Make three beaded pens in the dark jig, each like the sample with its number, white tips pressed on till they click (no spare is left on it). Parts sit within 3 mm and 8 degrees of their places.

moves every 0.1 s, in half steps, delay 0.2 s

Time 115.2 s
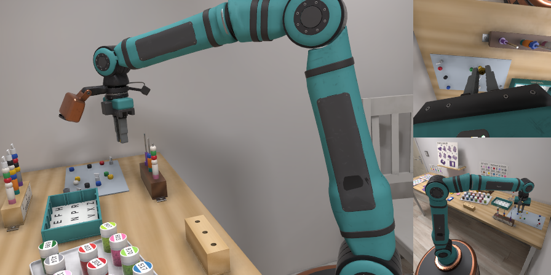C514 R436562501500600500555500416016

R580446430500532500500
R570466438498522499500
R558490450498514499500
R535512469
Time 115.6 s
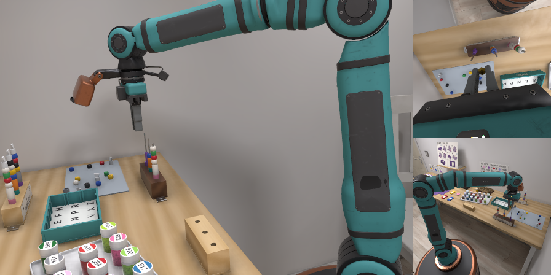C514 R451553489500600500535500406016

R519520483
R508516494
R504506499
hold
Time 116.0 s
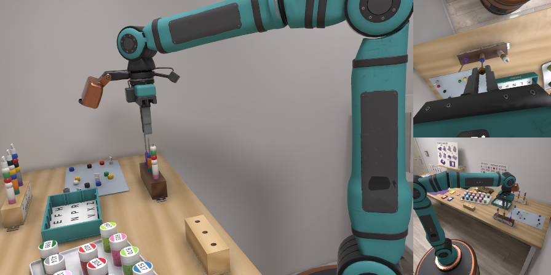C514 R455556484500600500533500406016

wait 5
R502500501
R500502500
R500506500
R501508498
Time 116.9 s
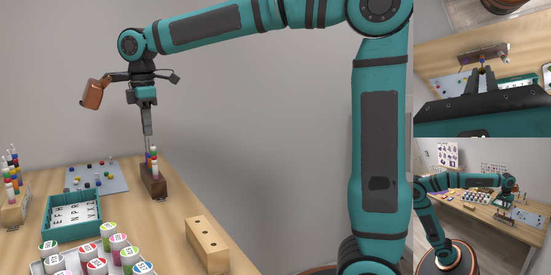C514 R455556484500600500533500406016

R503510499
R503510499
R502510501
R502508501
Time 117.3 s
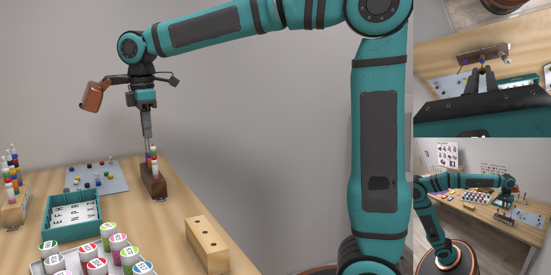C514 R455558484500600500533500406016

R502510501
R504510499
R504510499
R503510499
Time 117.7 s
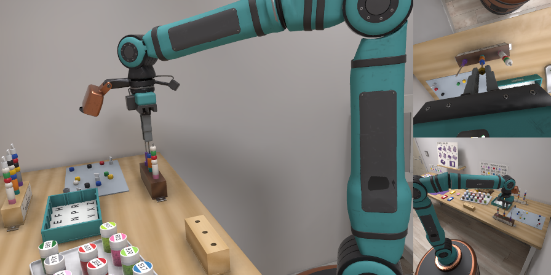C514 R455561484500600500533500406016

R502510501
R502510501
R503510499
R503510499
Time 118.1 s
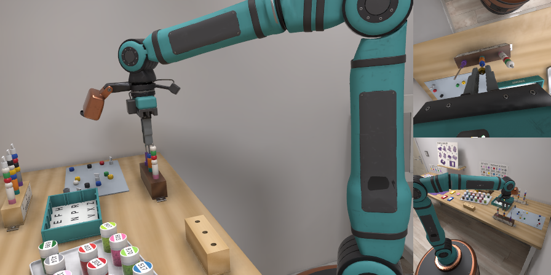C514 R455563484500600500533500406016

R503510499
R502510501
R502510501
R503510499
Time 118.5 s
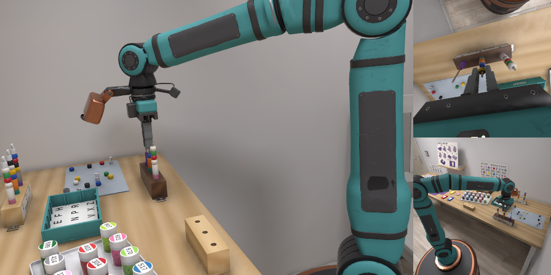C514 R455566484500600500533500406016

R503510499
R504510499
R504508501
hold
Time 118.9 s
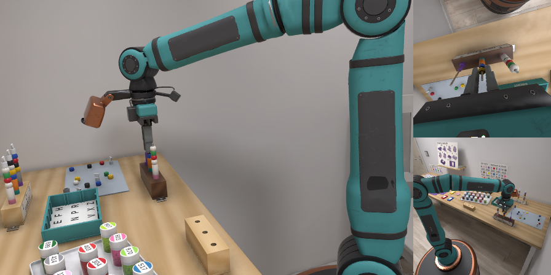C514 R455568484500600500533500406016

R503498499499500502511
hold
hold
hold
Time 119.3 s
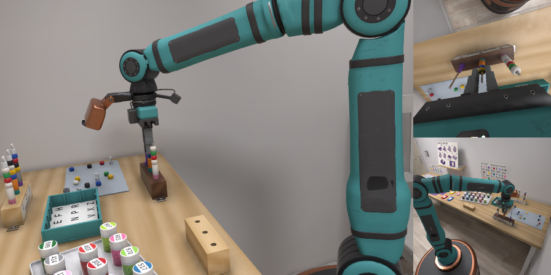C514 R455569484500600499533500406027

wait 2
R502484501
R502466501502500501500
R500438500
R498418499500502500500
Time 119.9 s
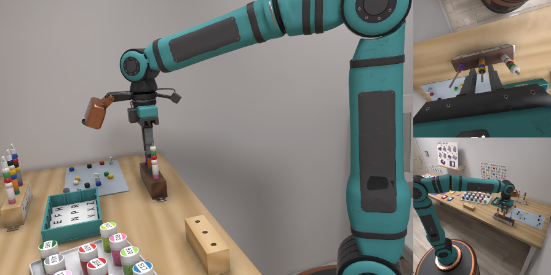C514 R455567484499600500533500406027

R484414503500514500500
R466428505500526500500
R440464511500536500500
R420500512500544500500
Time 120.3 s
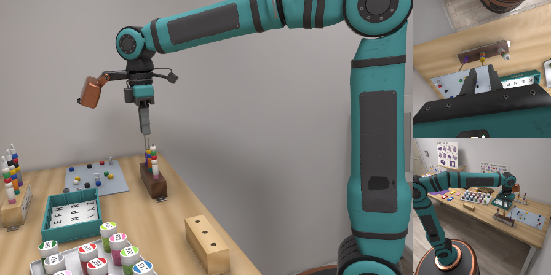C514 R452552485499600500525500403027

R408534515500550500500
R406554513500556500500
R408564513500558500500
R411566514500560500500
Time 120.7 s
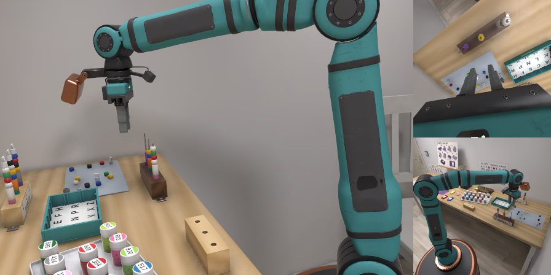C514 R435556488500600500493500400027

R409566515500560502500
R409566514501558502500
R411566513501552502500
R415564514500546500500
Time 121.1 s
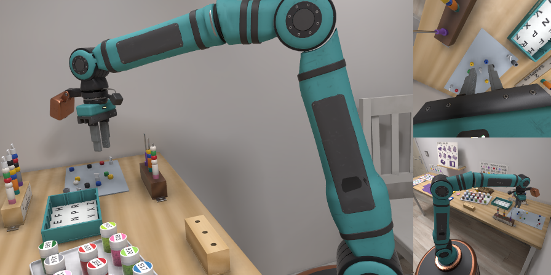C514 R417569490500600500455500411027

R425554511500532500500
R438544510501518502500
R457530507501508502500
R473520505
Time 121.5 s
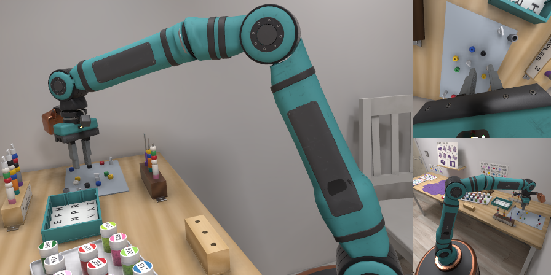C514 R402581493501600500436500423027

R487510503
hold
hold
hold
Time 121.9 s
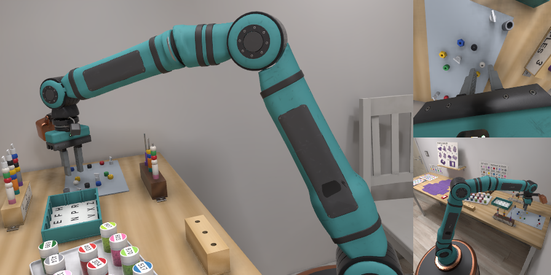C514 R398584493500600500435500424027

hold
R502506499
R502516499
R502528499
R503534500
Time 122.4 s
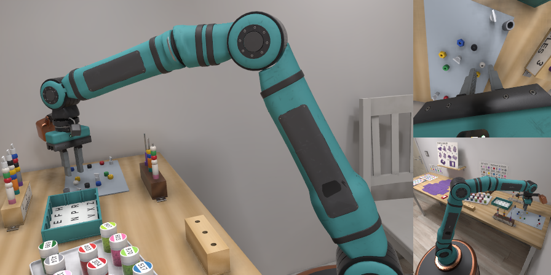C514 R398586493500600500435500424027

R503530500
R503520500
R503508500
hold
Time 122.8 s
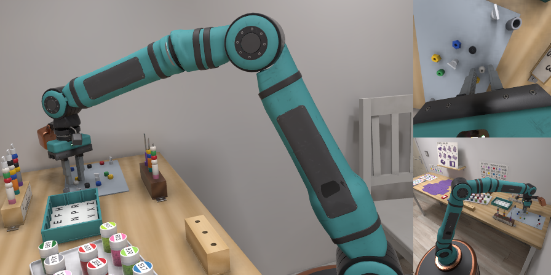C514 R398592493500600500435500424027

hold
R502496499500500500473
hold
hold
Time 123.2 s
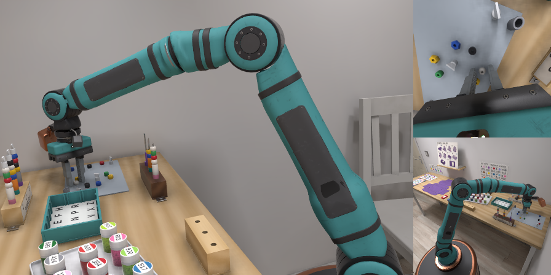C514 R398592493500600500435500424023

hold
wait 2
R506482500
R510462499498498501500
R533438495500484503500
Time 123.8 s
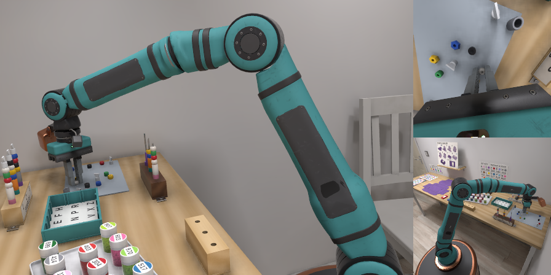C514 R398592493500600500435500424014

R559424492501470502500
R585420488500454500500
R600426485500442500500
R609434484500434500500
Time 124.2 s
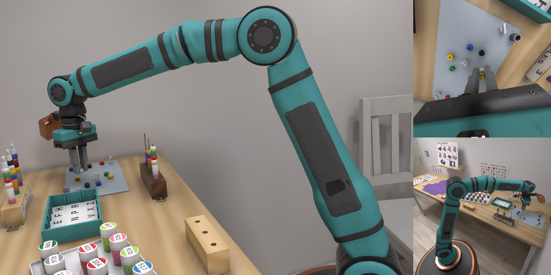C514 R407579492499600500449500414014

R611434482500432500500
R612434482499432498500
R611434483500432498500
R611434483500436500500
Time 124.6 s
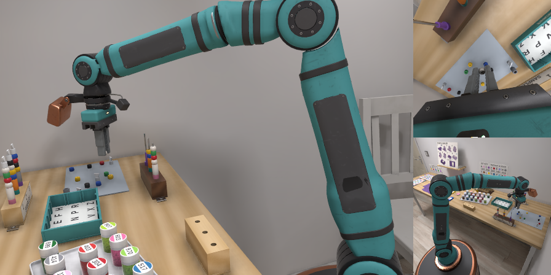C514 R428567489499600500491500400014

R608438484500442500500
R597450484500458500500
R581466487500476498500
R557490492501490498500
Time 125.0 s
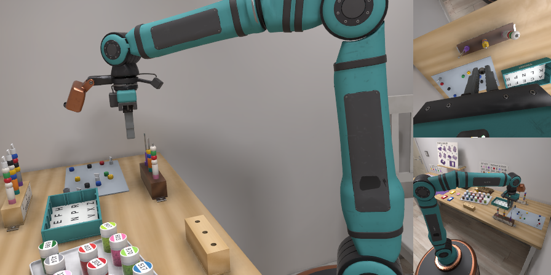C514 R448556486499600500529501404014

R533508496
R516512497
hold
hold
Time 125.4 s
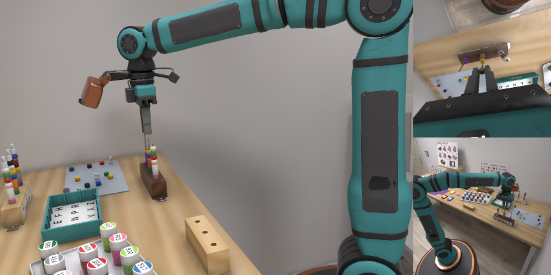C514 R455556484500600500533500406014

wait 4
R502500501
R502502501
R502504501
R502506501
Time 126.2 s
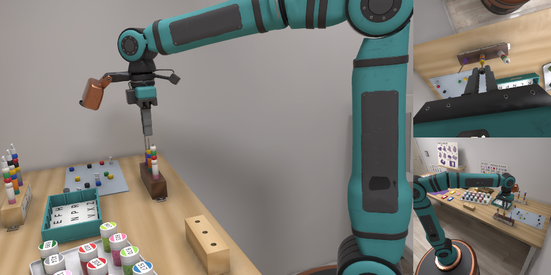C514 R455556484500600500533500406014

R502510501
R503510499
R504510499
R504508499
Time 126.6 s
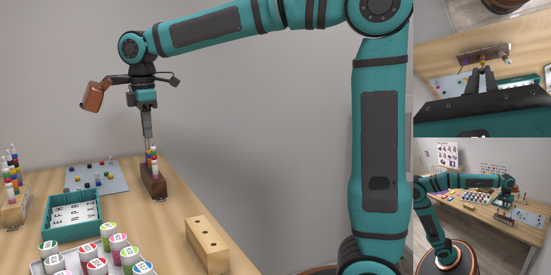C514 R455559485500600500533500406014

R502508501
R502508501
R503510499
R503510499
